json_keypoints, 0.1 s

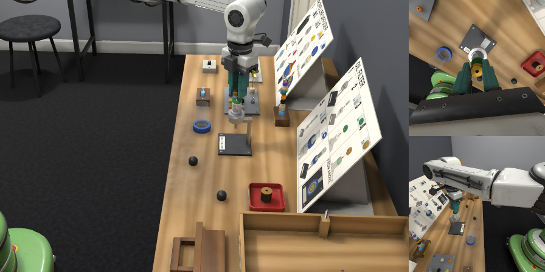R 877 -29 986, 0 0 -100, 60 -80 0, 24. Base. Camera 625 -1234 1652, 11 82 -56, 99 -12 1
{"arm": {"points": [877.3, -28.8, 1106.0, 864.2, -11.2, 986.0, 890.7, -46.4, 986.0]}, "base": [0.0, 0.0, 0.000]}

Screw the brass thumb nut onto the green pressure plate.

{"arm": {"points": [876.7, -29.4, 1102.6, 865.2, -13.7, 982.5, 888.7, -45.1, 982.6]}, "base": [0.0, -0.1, 0.000]}
